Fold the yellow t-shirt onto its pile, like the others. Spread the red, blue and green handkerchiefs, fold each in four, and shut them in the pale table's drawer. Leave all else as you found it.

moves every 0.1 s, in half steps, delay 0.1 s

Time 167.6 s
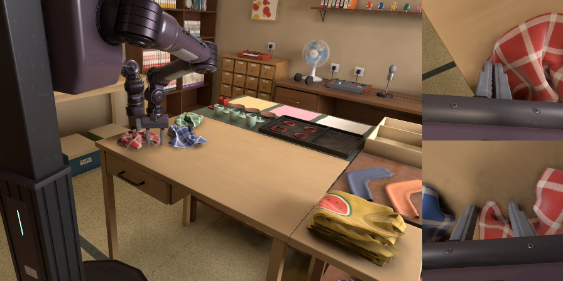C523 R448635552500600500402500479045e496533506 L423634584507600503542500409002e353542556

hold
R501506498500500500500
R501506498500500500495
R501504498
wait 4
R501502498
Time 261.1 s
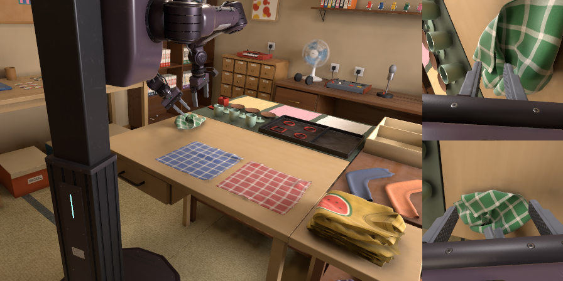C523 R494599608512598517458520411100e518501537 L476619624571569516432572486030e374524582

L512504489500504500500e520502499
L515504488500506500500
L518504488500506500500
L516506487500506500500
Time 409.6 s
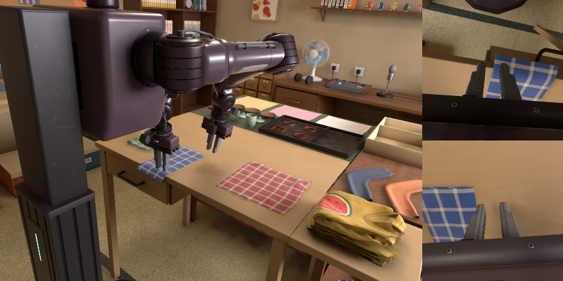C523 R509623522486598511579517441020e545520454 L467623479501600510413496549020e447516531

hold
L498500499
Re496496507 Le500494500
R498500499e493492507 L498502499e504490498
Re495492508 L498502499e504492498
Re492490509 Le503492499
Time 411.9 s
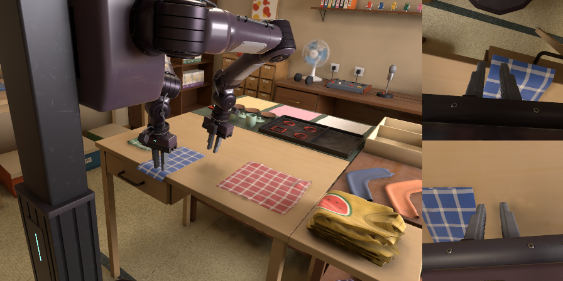C523 R510623521487599511579517441020e542512457 L465623481505600508410501543020e446510532

R509496497499500497500 L482498510495486490500
R509496497 L482500510493484488500
R509498497498500499500 L482498510493482488500e445508533
R509498497499500497500 L479498510494482487500e431520536
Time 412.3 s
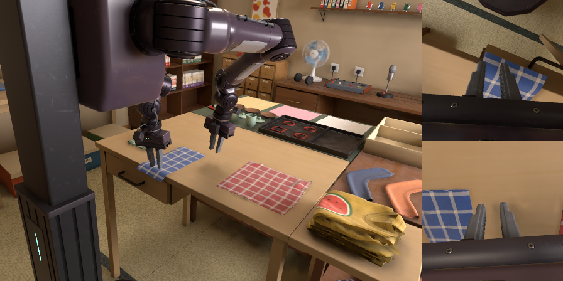C523 R512623521488599510579515441020e543511456 L461623483512599505405510531020e436511539

R509498497499500497500 L480500509494482487500e419532536
R512496496499500497500 L480500509494482487500e412532533
R512496496499500497500 L483498511493480486500e406524527
R512498496499500497503 L485498509493478486504e402524522
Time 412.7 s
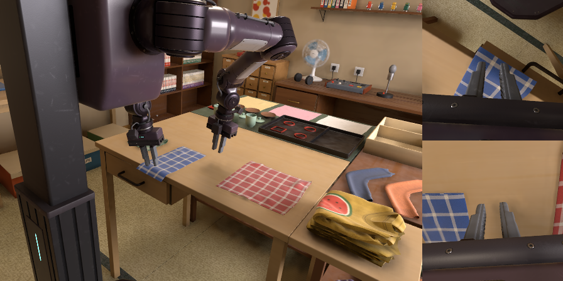C523 R515622521490599509579513440020e543511456 L457623486522598502404521516020e417517546

R512498496499500497500 L485498505493478486500e400526514
R515496495499500497505 L485500505494480484507e399522506
R515496495498500496500 L485502505494478484500e398520498
R513498494 L484502502494478484504e400518492
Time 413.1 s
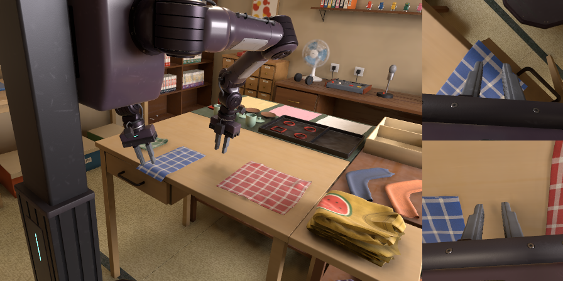C523 R518622520493599508579511440025e543510456 L454623487532595502405532498027e395523547

R513498494499500497500 L486504500494478484500e411516487
R515498495499500497505 L484506499495476482503e419518481
R515496495499500497500 L484508499493476481500e427520476
R515496495499500497500 L486510500493476481503e440522475
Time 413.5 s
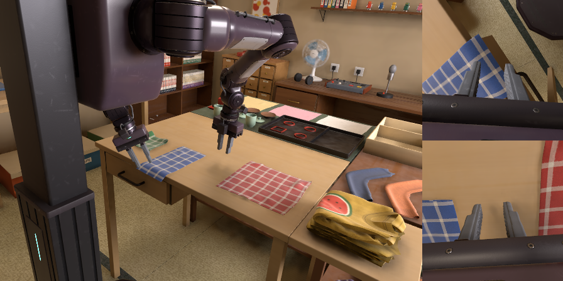C523 R521622520495600508580509440030e543509456 L450625488543590504412543480033e377527543

R515498495499500497500 L488510500495476482500e451528473
R515498495499500497504 L489510498495478482504e459530471
R516498494499500497500 L492512497493478481500e465530473
R516496494499500497503 L494512498495478482503e473532473
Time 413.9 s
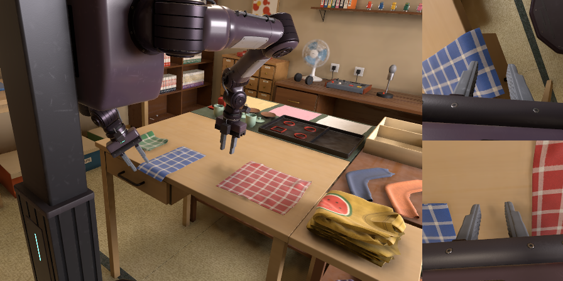C523 R525622519497600507580507440034e544509455 L447628488553584508423552463040e367533537

R516496494499500497500 L498510499498480482500e480534472
R515498495499500497500 L502510501500482481503e486536470
R515498495499502497500 L504510501506486480500e489540469
R513498494498502499504 L506512502511490479504e493544467
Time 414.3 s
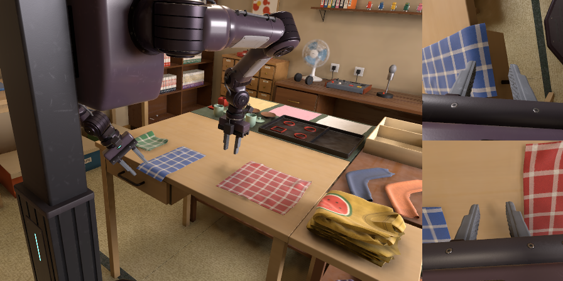C523 R528621518499600506580505440037e544508455 L447630489563576516437562453046e363541530

R515498495499500497500 L505512503513492477500e494542465
R512498496499500497500 L504510505514492478500e494538465
R512496496499500497500 L507512504513492480500e494536465
R512496496 L507512504510492480500e494534465
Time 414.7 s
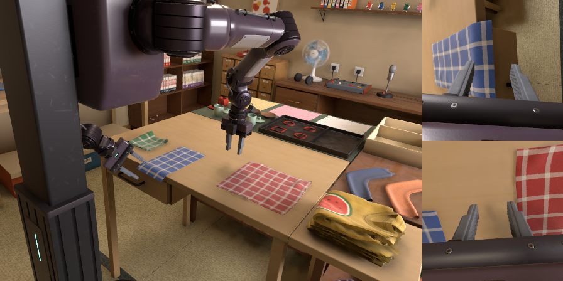C523 R531621518501600505580503440041e544507455 L449633490573563527451576457050e362550522

R510498495498500499500 L504512505509492482500
R509498497498500499500 L504510505511494483500
R509498497499500497500 L506510506511494483500e504526472
R510498495499500497500 L506512506510494485500e497524465
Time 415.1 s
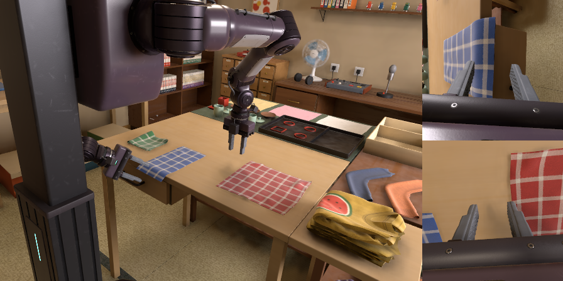C523 R533621518502600505580501440041e544507455 L450636492579550535464585461050e363557515

R508498495 L504512505509494487500e497522467
R508498495 L502510504506494487500e503520473
L502506501e503512485
hold
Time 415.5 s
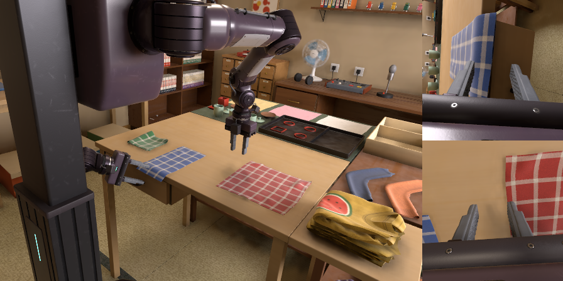C523 R535621517502600504580501440041e544507455 L450638493582541540473589463050e363561509

hold
R499498497499500497500 L500498500
hold
R498498499500500500500
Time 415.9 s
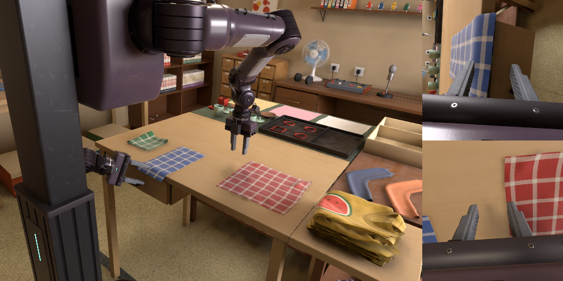C523 R535621517503600504580500440041e544507455 L450638493582541540473589463050e363561509

hold
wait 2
R501500496
L501498498
R502500497
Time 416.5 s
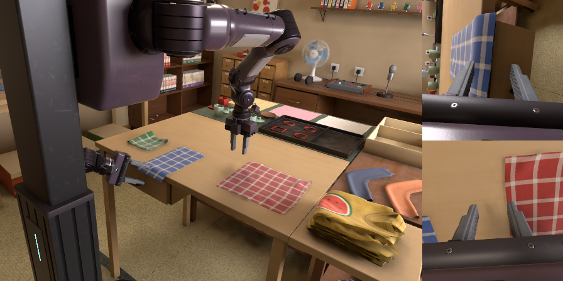C523 R535621517503600504580500440041e544507455 L450638493582541540473589463050e363561510

L501500498
hold
hold
L507496500
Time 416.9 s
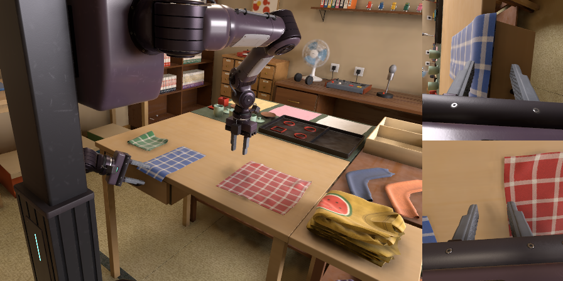C523 R535621517503600504580500440041e544507455 L451638493582541540473589463050e363561510

L516492505
L519492508502500501500
L516494508502500501494
L516492508
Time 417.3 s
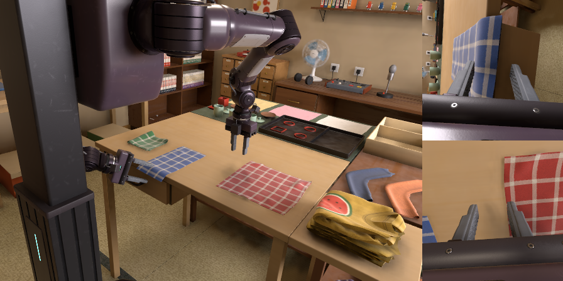C523 R535621517503600504580500440041e544507455 L454637495581542541473589464050e364561511

L516492505500502500486
L509492501
L501492498500500500491
L498490496
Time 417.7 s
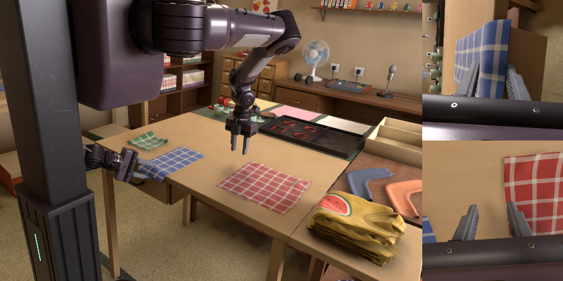C523 R535621517503600504580500440041e544507455 L457636496582542540472589464030e364561512

L498490496500500500490
L498490496500500500493
L498490496500500500495
L497494493
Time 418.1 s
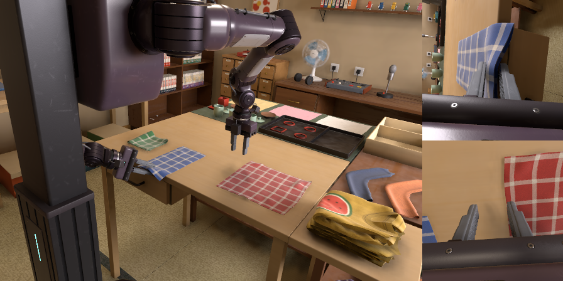C523 R535621517503600504580500440041e544507455 L456633496582542540472589464018e363560512

L497500493501500498491
L497502493501500498482
hold
L498500496
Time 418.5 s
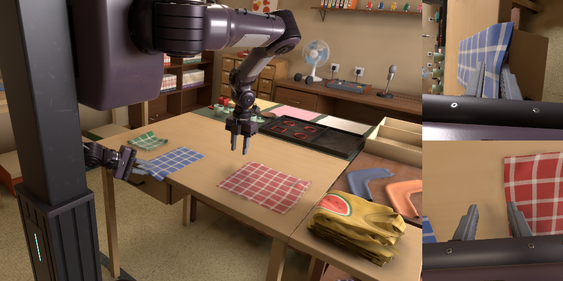C523 R535621517503600504580500440041e544507455 L456633495582541540473589464021e363560512

hold
hold
hold
hold
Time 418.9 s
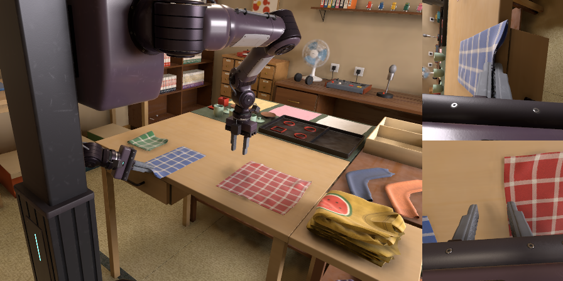C523 R535621517503600504580500440041e544507455 L456633495582540541474590464003e363560511

L505496503492500509500
L510488511484500513500
L512482515483500515500
L512480515484500513500
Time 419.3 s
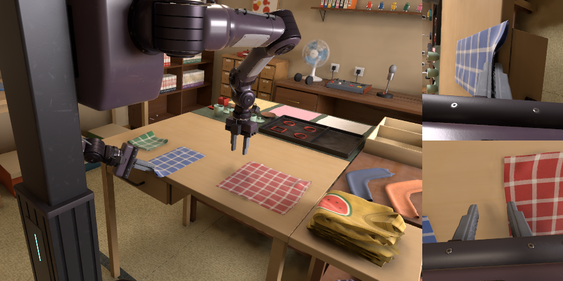C523 R535621517503600504580500440041e544507455 L457632496579549537468585458003e361555516

L512480515482500512500
L511482512481500514500
L511480512481500514500
L513476513481500514500
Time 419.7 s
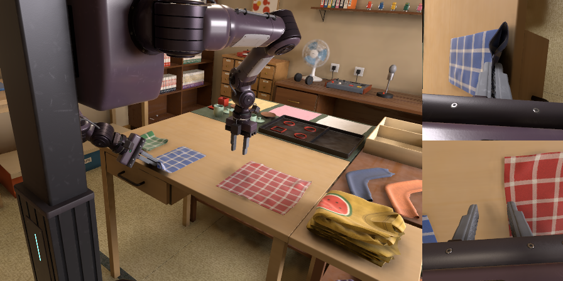C523 R535621517503600504580500440041e544507455 L459628500573561530459574447003e359548522

L513474516481502514500e497454534
L513474516481502514500
L515476514480500516500
L515476514480500516500
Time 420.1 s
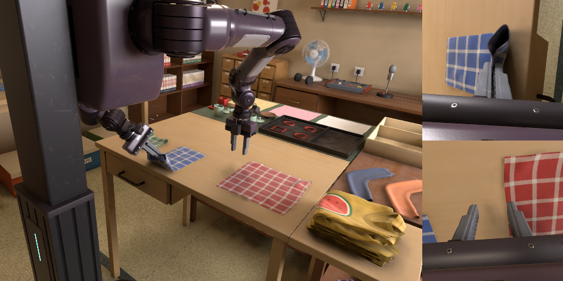C523 R535621517503600504580500440041e544507455 L463622504566572520452561437003e358538529

L515476514480500516500
L512480515480500516500
L513480516477502516500
L513482516477502516500
